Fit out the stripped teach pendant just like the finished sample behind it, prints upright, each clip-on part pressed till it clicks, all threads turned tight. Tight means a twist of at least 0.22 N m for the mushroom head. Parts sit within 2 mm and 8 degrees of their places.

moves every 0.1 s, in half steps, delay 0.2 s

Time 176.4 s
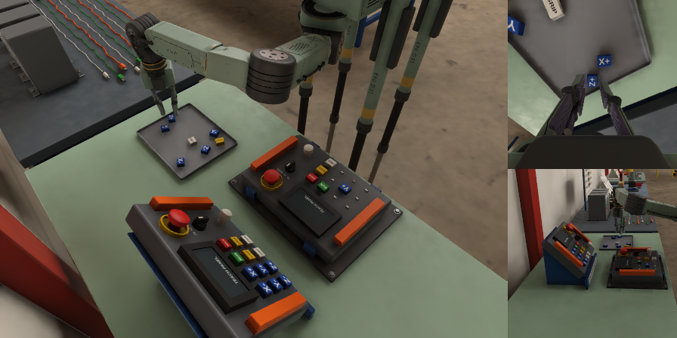C550 R431664449501600500402501481026e506602399

hold
R500510500
R502520501499498502500
R502522501
R500520500
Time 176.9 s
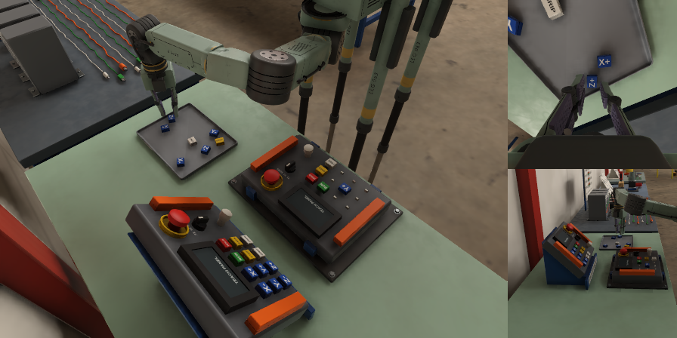C550 R431665449500600500402500481026e506603399

R500518500
R500516500
R500510500
R500506500500500500473
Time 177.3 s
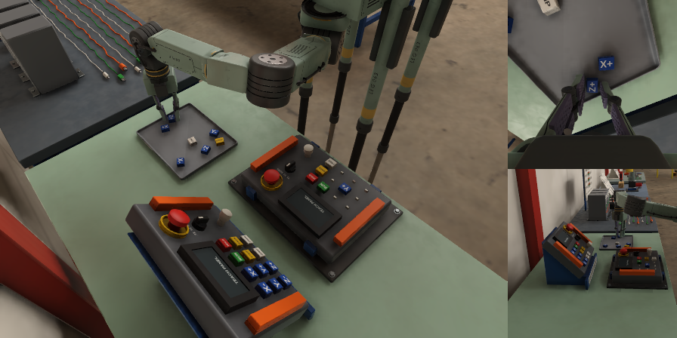C550 R431669449500600500402500480026e506605398

hold
R500498500
hold
hold
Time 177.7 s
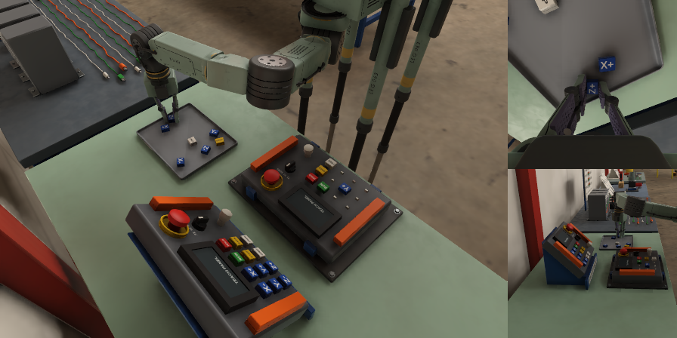C550 R431671449500600500402500480019e506605398

hold
R501482498
R501458498
R506434495500494500500
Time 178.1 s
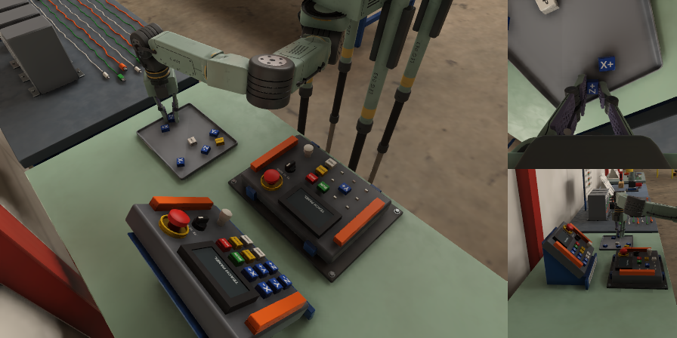C550 R431670449500600500402500480019e506605398

R515420487500486500500
R539422467501464498500
R562440447501442498500e572488475
R579468432500426500500e594502467
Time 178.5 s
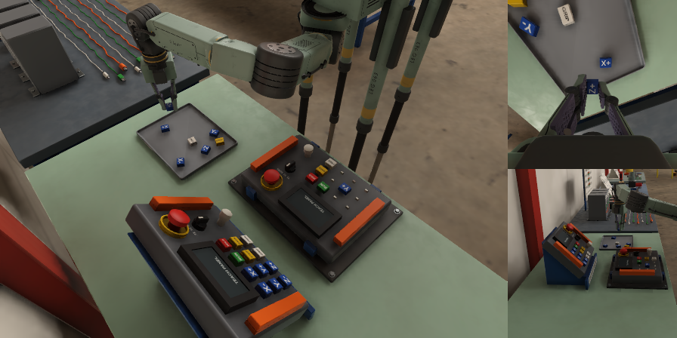C550 R434655447499600500404499472019e509599399

R589490425501418498500
R596498423501412498500
R599500425500410497500e620510482
R601502426500410497500e618520488
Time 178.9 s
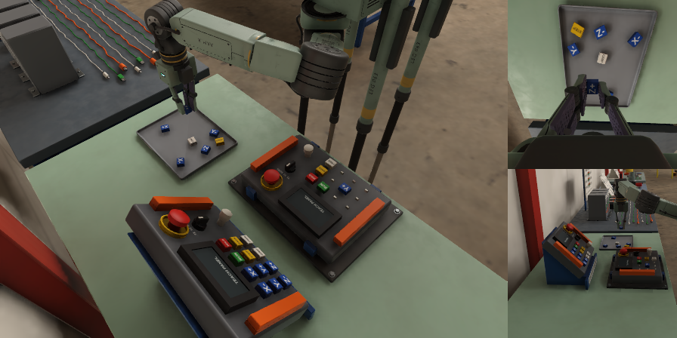C550 R452649432499600500434499425019e530596393

R599502428501412498500
R601502432501412498500
R602502435500412497500
R604502434500410497500
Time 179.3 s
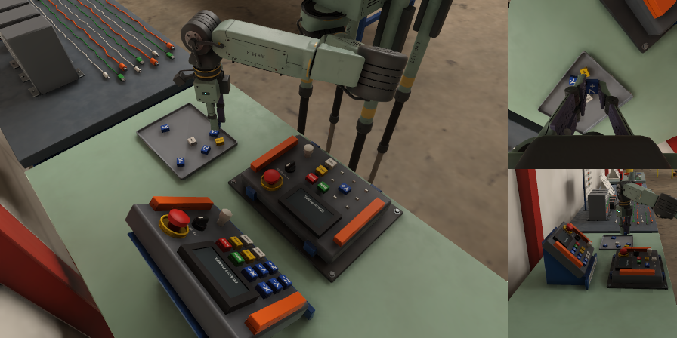C550 R473649416499600500495500400019e557597392

R602500438500414500500e610496548
R602500440498414499500e602522542
R606500443500412497500e594522548
R608502442501412498500
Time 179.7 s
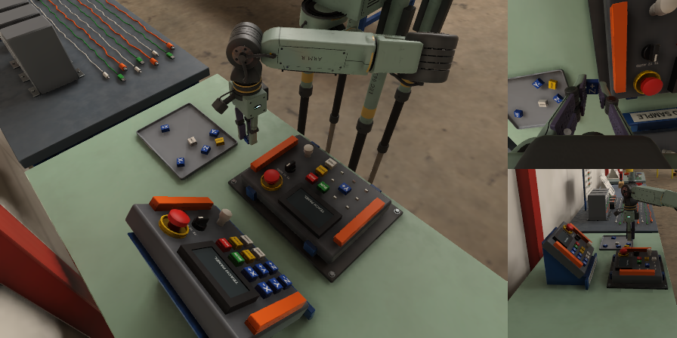C550 R496649402499600500559501419019e584595401

R606500446501414498500
R607500447501414498500
R611500449500412497500
R611500452500414497500
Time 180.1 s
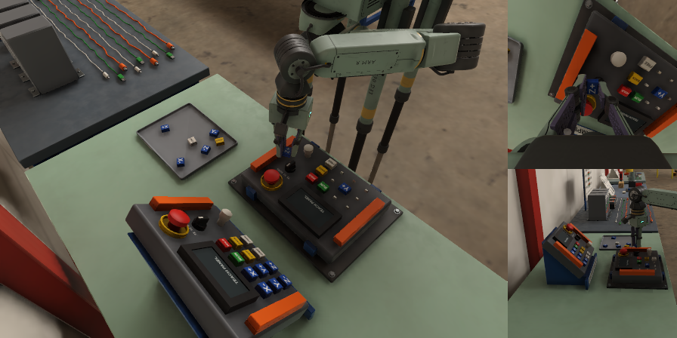C550 R520649390499600501596501473019e604598414

R613500453498414499500
R602500460500422500500e541512552
R583500468501436498500e532528530
R562502475500452497500e520518520
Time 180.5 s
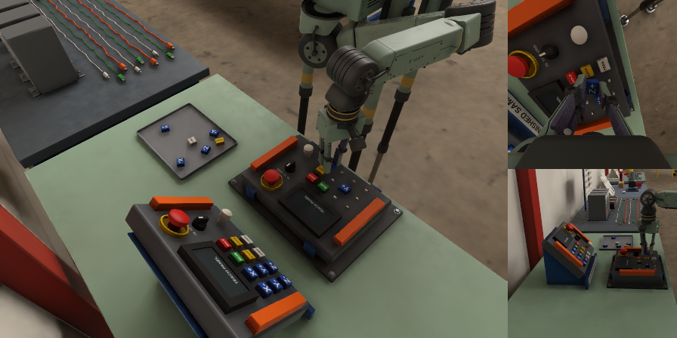C550 R544649380499600500593501537019e617595431

R538504484500470497500
R518510494498486499500
R504520498
R500528500500500500500
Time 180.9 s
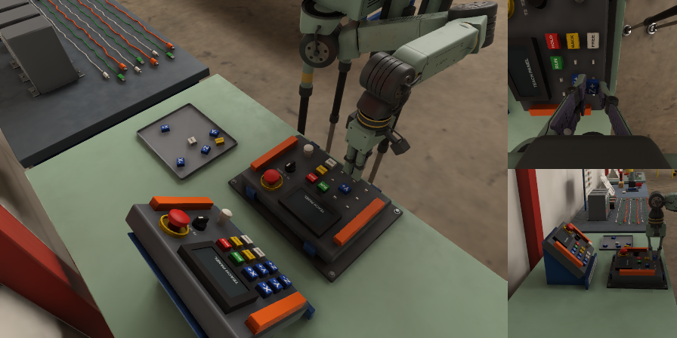C550 R556650375500600501576500565019e622599436

R498530499
R500522500
R500510500
hold
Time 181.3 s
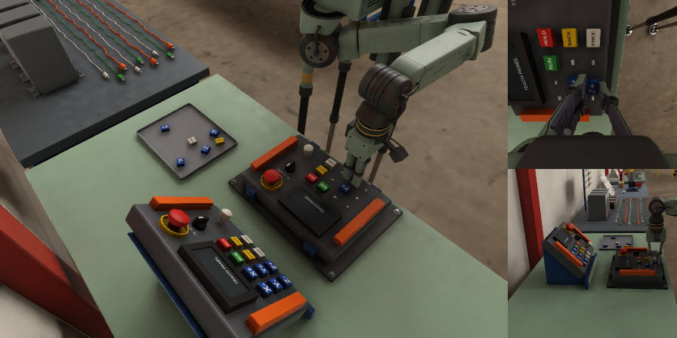C550 R557656375500600501576500565019e623601436

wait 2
R499502502
R500506503
R502510501
R500512500
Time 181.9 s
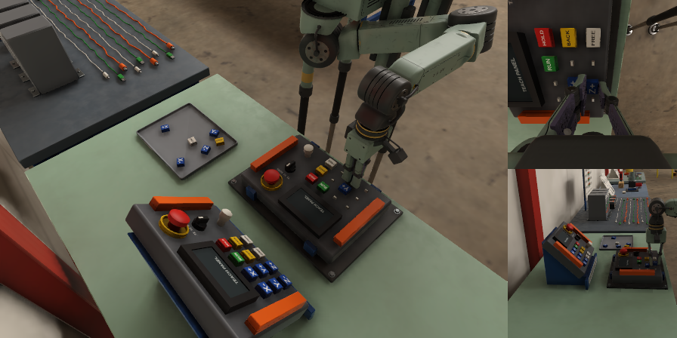C550 R556656375500600500576500565019e623602436

R500512500
R499514502
R499514502
R500518500
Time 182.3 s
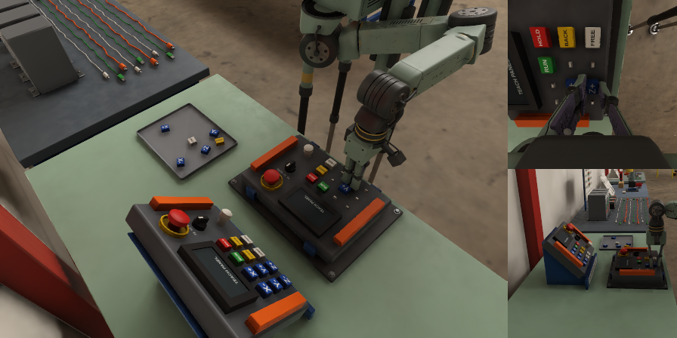C550 R557659375500600500576500565019e623603436

hold
hold
R499518502
hold
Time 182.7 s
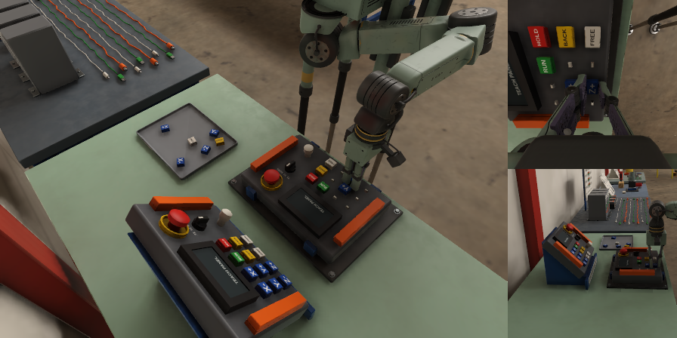C550 R557659375500600500576500565019e623603436

hold
R499508502
R499498502
hold
R499496502
hold
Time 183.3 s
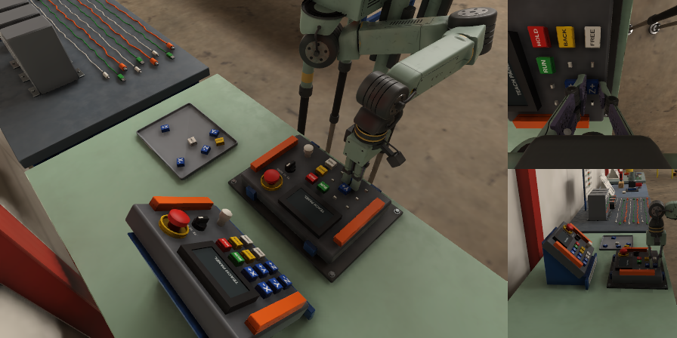C550 R557659375500600500576500565019e623603436

hold
R499500502
R499502502500500500510
R499502502500500500504
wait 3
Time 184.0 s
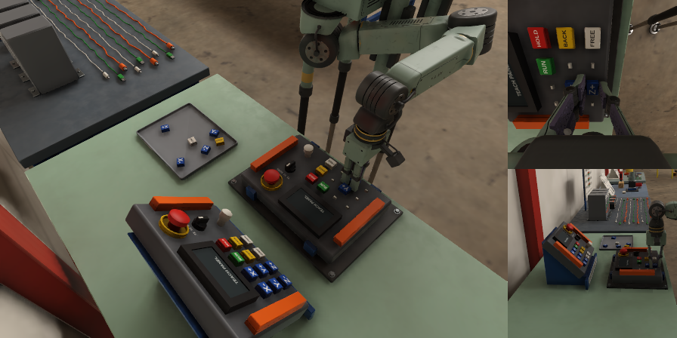C550 R556660375500600500576500565023e623603436

hold
R500482500
R500460500500500500504
R493446502500504500500
R480444510500510500500
R453462524500522500500
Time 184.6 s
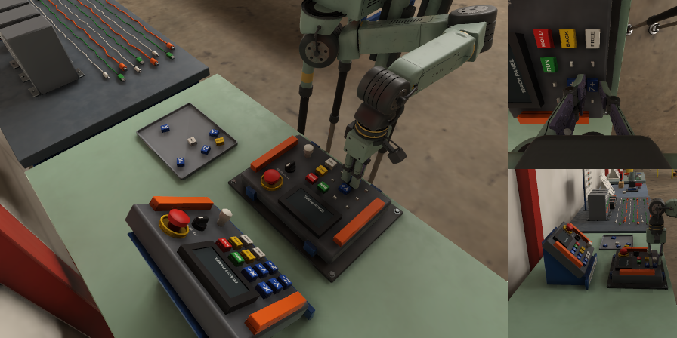C550 R557655375500600500576500565024e623601436

R422484538500534500500
R398498550501544498500
R389502555500548500500
R380500559502552501500
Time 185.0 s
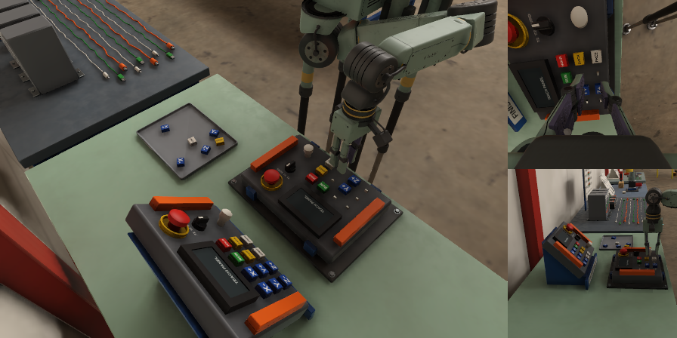C550 R546647380500600500585500552027e619597433

R383500559502552501500
R383500559500552500500e425496424
R383500559499552502500e412504421
R382500557500554503500e396524412
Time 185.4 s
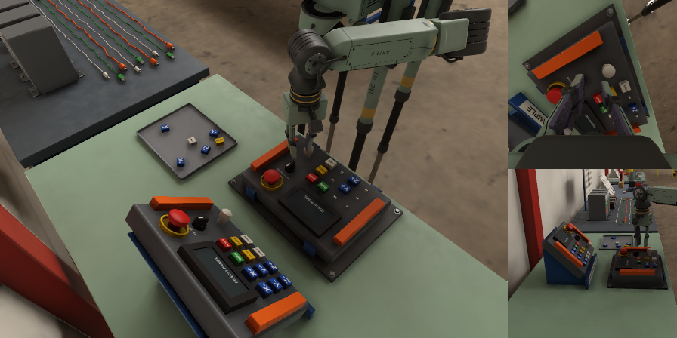C550 R521647393501600500599499516027e607594419

R379500558502554501500e383522416
R382502557502552501500e377504437
R383502559502552501500e373494454
R379500561500552503500e366494464
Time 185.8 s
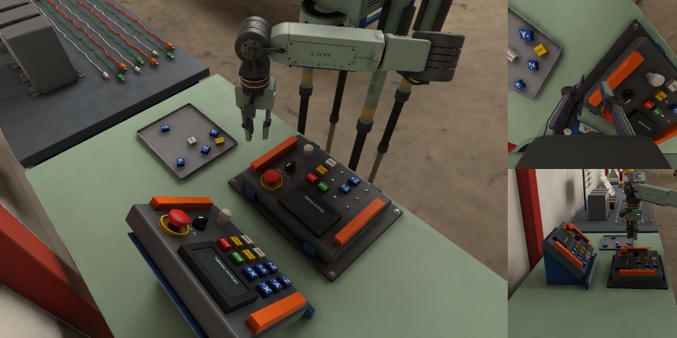C550 R495647405501600500597499476027e584596400

R380500559500552503500e362498476
R383500556499552502500e366502487
R379500558499554502500
R382500557500552503500
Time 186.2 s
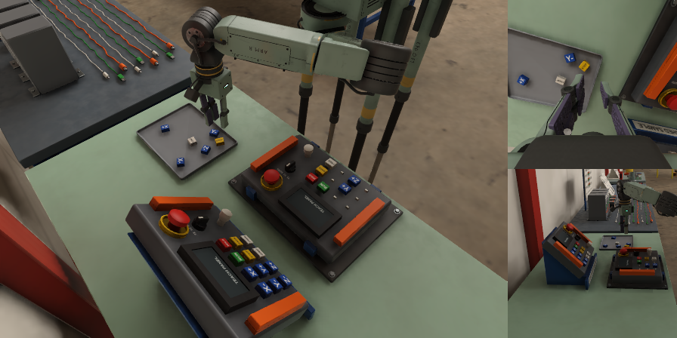C550 R470647418501600500581499441027e555595392

R382502557500552503500
R395514550500546503500
R410530544500540503500
R437548529500528503500
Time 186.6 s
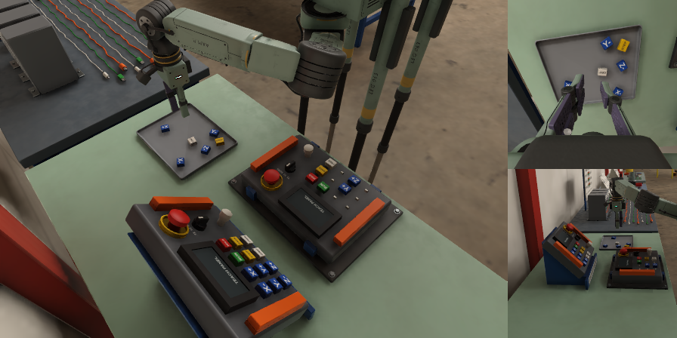C550 R444647431501600500551499414027e525596394

R461560515500516503500
R481558505
R494546501499502502500
R498530499
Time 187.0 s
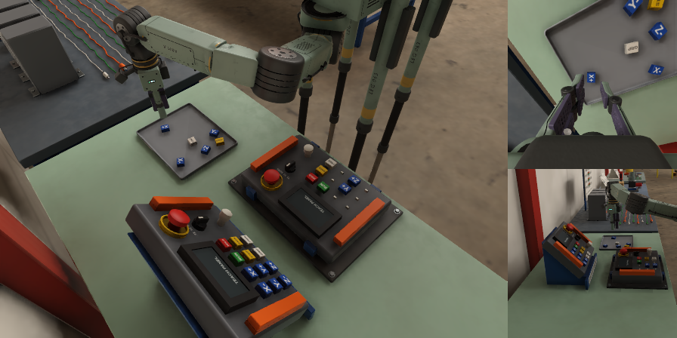C550 R430655438501600500532500405027e509602398

R500516497
hold
hold
R500500500
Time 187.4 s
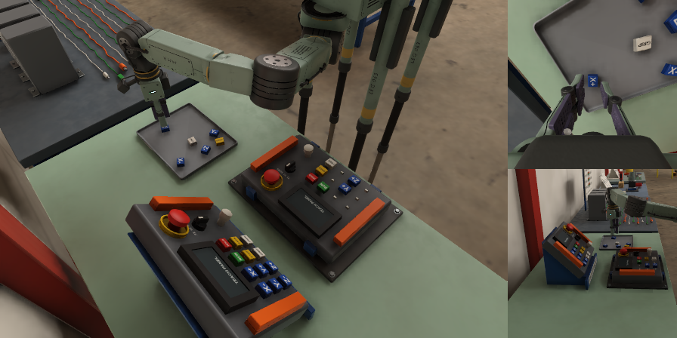C550 R428663439500600499529499404027e508605397

hold
R500502500
R500512500
R498520499502498501500
R500522497
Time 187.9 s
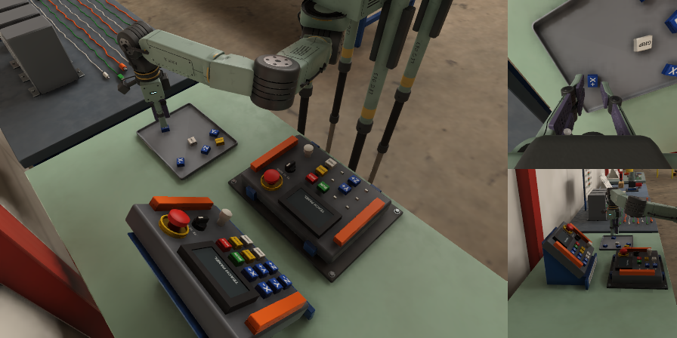C550 R428664439500600500530500404027e508605397

R501522498
R500520500
R500516500
R500510500
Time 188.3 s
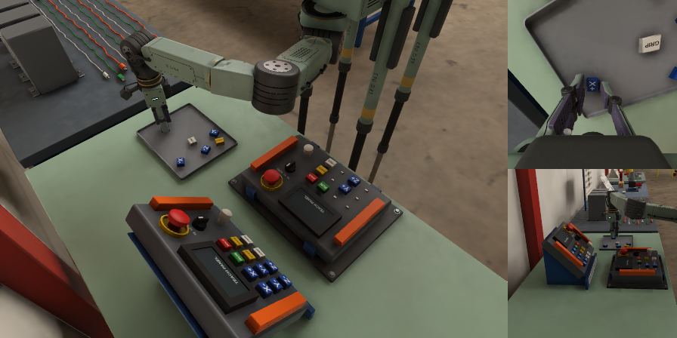C550 R428669438499600500530500405027e509607396

R500506500500500500473
R500502500
R500498500
hold
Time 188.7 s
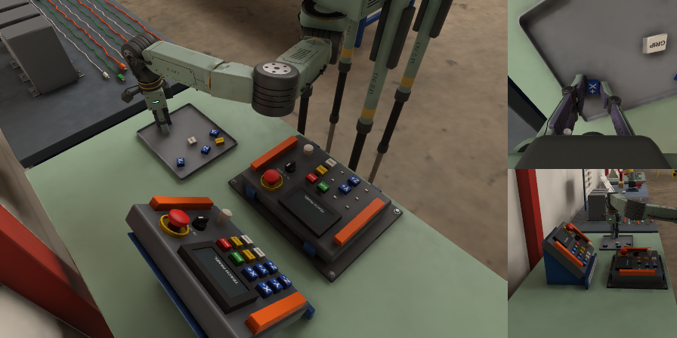C550 R428671438499600500530500405023e508608396

hold
hold
R506480495500502500500
R520458488500506500500
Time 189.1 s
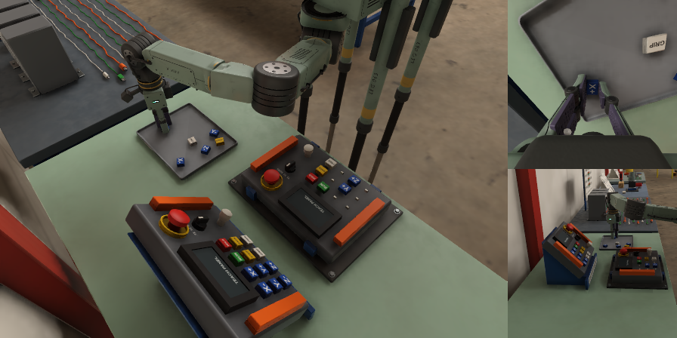C550 R428671438499600500530500405019e508608396

R545434472500512500500
R568420454500520497500e576476478
R590424440500526497500
R602442435501530498500
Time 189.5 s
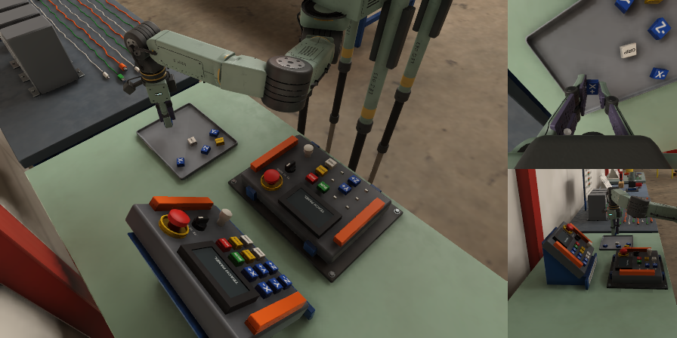C550 R435660434499600500524500403019e514604395

R606468433501530498500
R607490431500532497500
R605500430500532497500e619518494
R604502432500530497500e623502508
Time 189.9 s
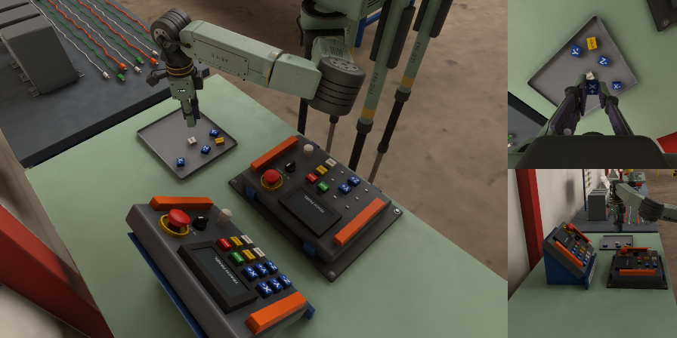C550 R457649420498600500502500400019e538603389

R607502431500530497500e622506516
R608500430501532498500e625498529
R606500433501532498500e614500536
R608500430498532499500e613492547
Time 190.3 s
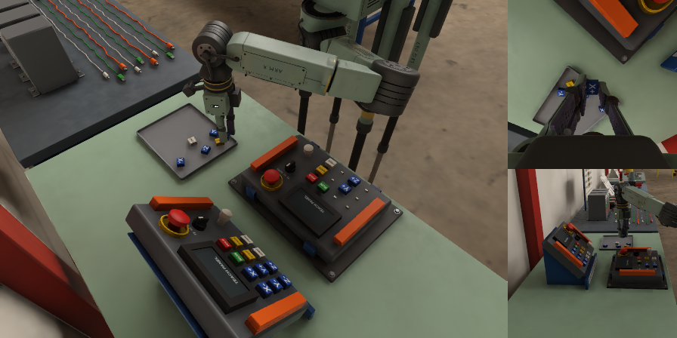C550 R477649406499600500481500402019e565605390

R607502431498530499500e600504548
R607502431501530498500e589500552
R604502432501530498500e579502552
R604500432498532499500e568490556
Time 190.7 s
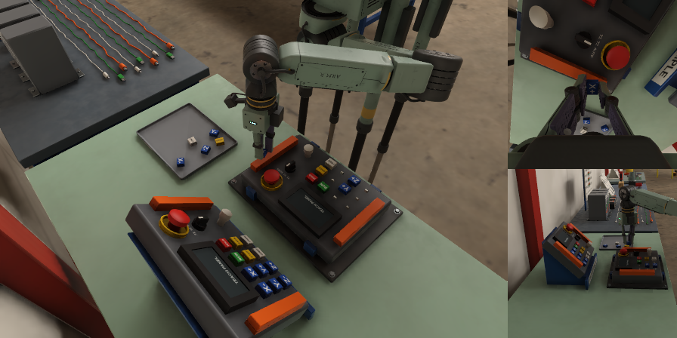C550 R501649391499600500459500409019e590606400

R604500432498532499500e559492554
R605500430498530499500e551508545
R595502437500528500500e539502538
R579502447500524500500e527486534
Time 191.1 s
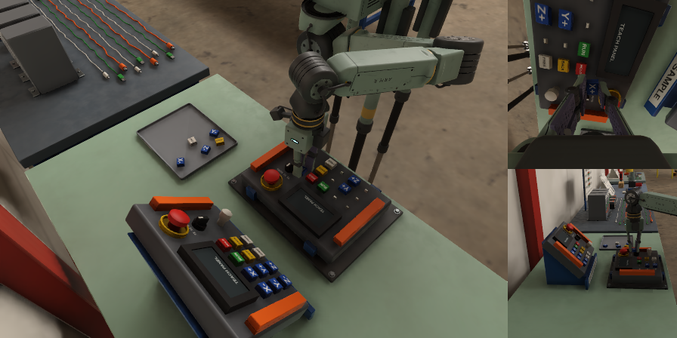C550 R527649375499600501436500423019e605605412

R555500465498516499500
R536502477498510499500
R514510488498506499500
R504520495
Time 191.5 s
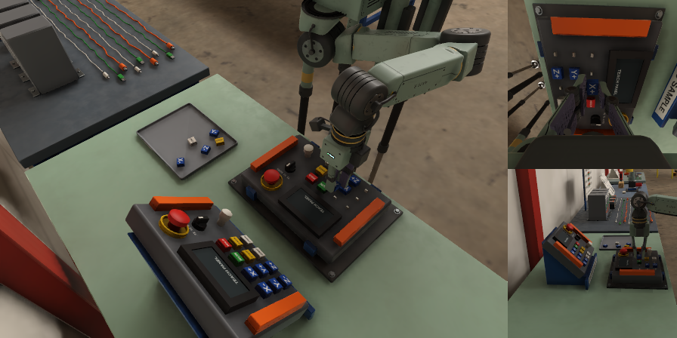C550 R542650365499600501425500434019e612605419

R500528500
R500530500
R500520500
R500510500
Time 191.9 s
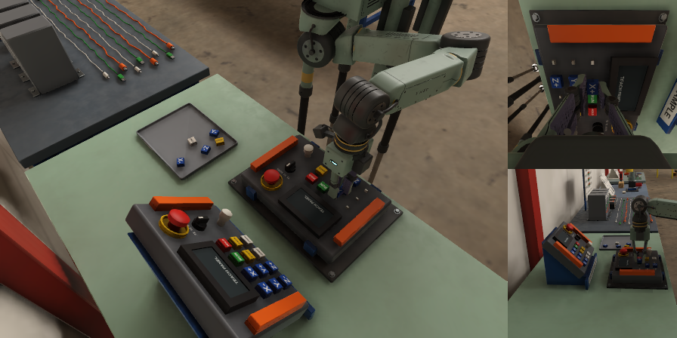C550 R544654364500600500424500435019e613607419

R500504500
hold
hold
hold
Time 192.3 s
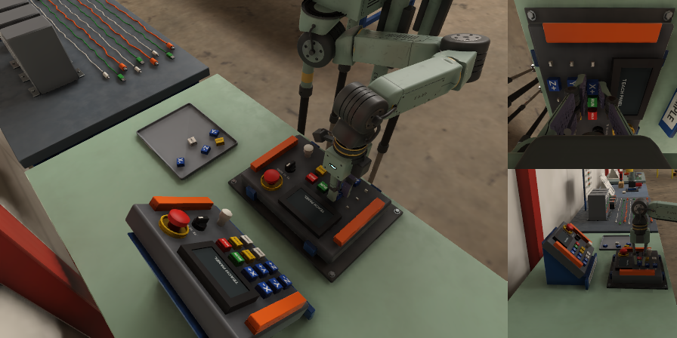C550 R544657364500600500424500435019e614609419

R500502500
R498506499
R498508499
R500510500
R500512500
R500514500
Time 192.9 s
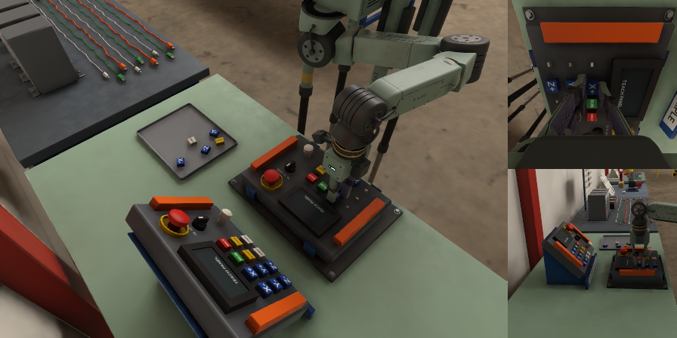C550 R543658364500600500424500435019e614609419

R500514500
R500516500
R500518500
hold
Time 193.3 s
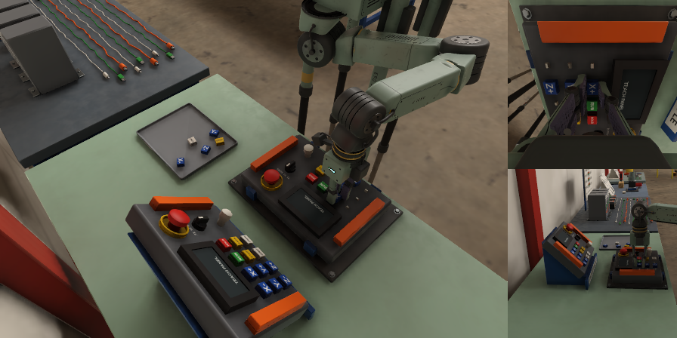C550 R543659364500600500424500435019e614610419

hold
R500506500
R500498500
hold
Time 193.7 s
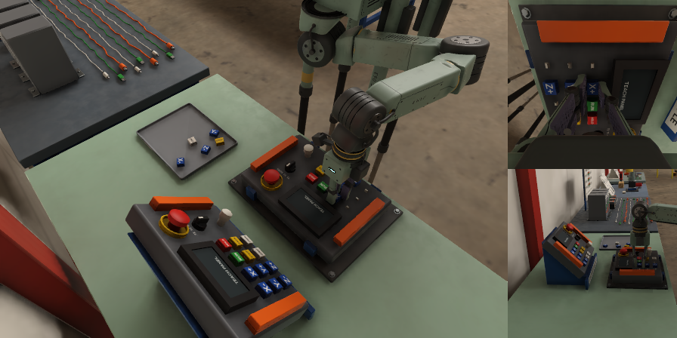C550 R543659364499600500424499435019e614610419

hold
R500500500
R500502500501500498510
R500502500501500498504
hold
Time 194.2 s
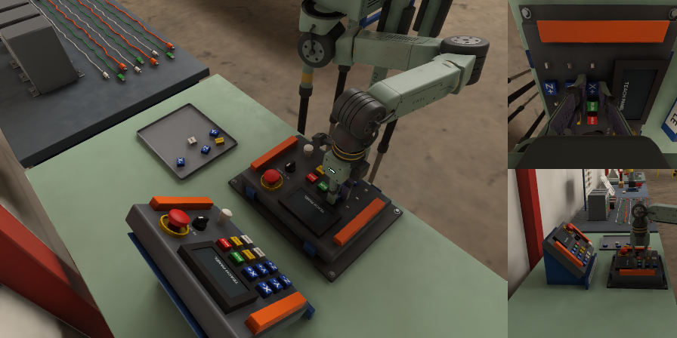C550 R543659364500600500424500435019e614610419

R500500500
hold
hold
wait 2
R500482500
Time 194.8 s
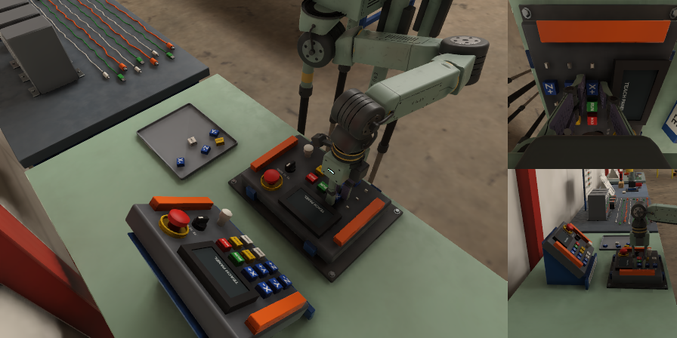C550 R543660364500600501424501435023e614610419

R499464502500500500504
R494460505500498500500
R485466513500496500500
R463478532500494500500
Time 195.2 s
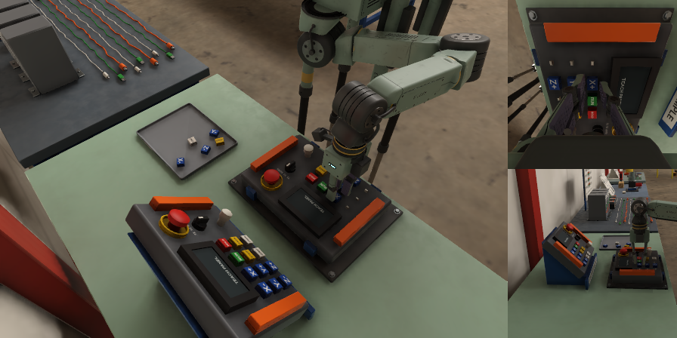C550 R543655364500600501424501435026e613608419

R442492551500490500500
R424500568500486500500
R414502575500484500500
R411500578502484501500
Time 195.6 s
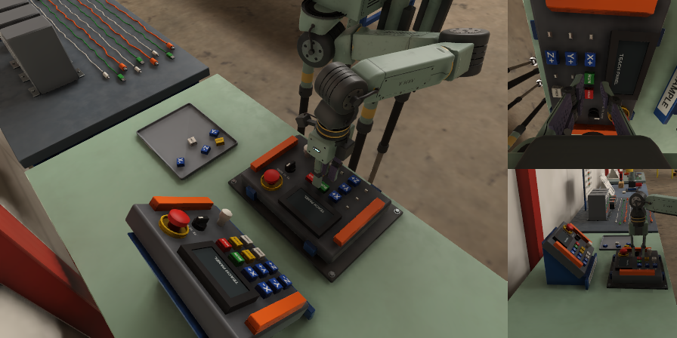C550 R536651370500600500427500431027e611604418

R410500579502484501500e454464474
R410500579500484500500e446472465
R410500579502484501500e439496452
R411500578500484503500e431506449
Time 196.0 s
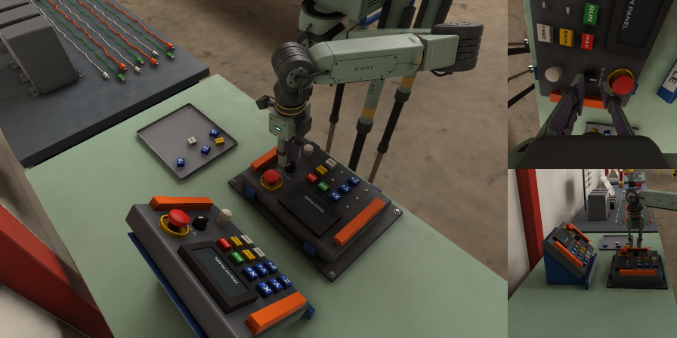C550 R514651390501600500437501422027e603597412

R410500579502484501500e416510445
R408500578502484501500e407496453
R408500578502484501500e396500454
R410500579499484502500e391500461
